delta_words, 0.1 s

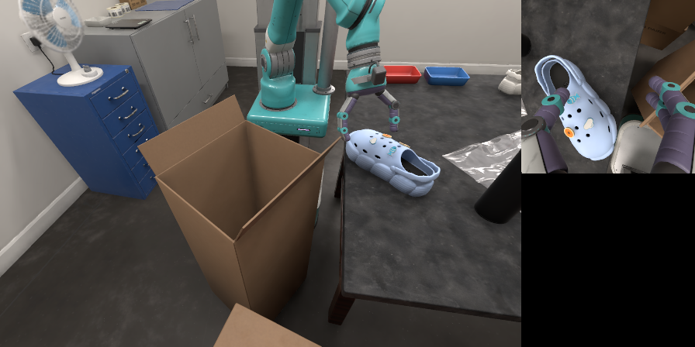R 206 308 433, 14 87 -47, -99 14 -3, 82, tips 0 -49 122, 10 48 123, -10 48 123. Camera 1199, -4 69 72, 100 6 0

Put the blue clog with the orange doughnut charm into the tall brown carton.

R right 23 up 1 away 20 tipnear 1 ccw 9 tipleft 3 close 1t500500500i500499500m500500500
